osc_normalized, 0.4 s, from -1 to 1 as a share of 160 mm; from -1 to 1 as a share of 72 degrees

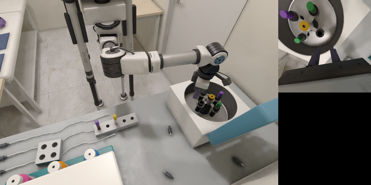R 683 297 215, 1 1 -100, 72 -70 0, 32. Base. Camera 1017 -130 775, -59 24 -77, 35 94 3

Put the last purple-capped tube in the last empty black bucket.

[-0.095, -0.607, -0.007, 0.000, 0.000, 0.000, 0.43, 0.000, 0.000, 0.000]
